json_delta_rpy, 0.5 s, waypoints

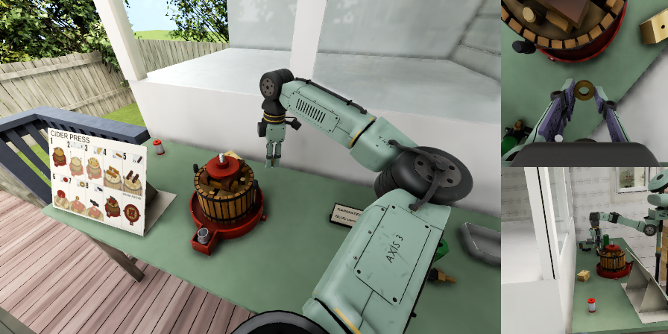R 730 156 967, 1 0 -100, 86 51 1, 33. Base. Head 22 40. Camera 235 32 1354, 71 29 -64, 38 -93 0

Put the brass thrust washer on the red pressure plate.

{"arm": {"position": {"x": -78.5, "y": 84.6, "z": 83.0}, "rotation": {"roll": 0.1, "pitch": 0.3, "yaw": 0.1}, "grip": 0.20}, "base": {"forward": 0.0, "left": 0.2, "turn_left": 0.0}, "head": {"pan": -0.1, "tilt": 0.0}}
